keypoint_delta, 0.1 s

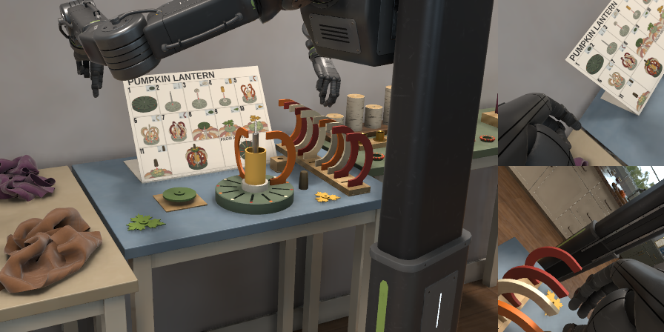R 213 451 1724, -17 98 -8, 42 0 -91, 13, tips 13 26 104, 20 52 105, 6 52 105, -8 34 56, -18 33 50. L -344 361 1476, 0 100 0, 10 0 -100, 45, tips 13 0 104, 13 -79 105, 6 -37 62, -8 -34 55, -18 -32 50. Base. Camera 1472, 0 35 94, 100 -1 0

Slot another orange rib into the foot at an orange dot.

R529527528495499502499499494t500500500i500500500m500500500r500500500l500500500 L500500500501500496500500505t500500500i500500500m500500500r500500500l500500499 B500500500
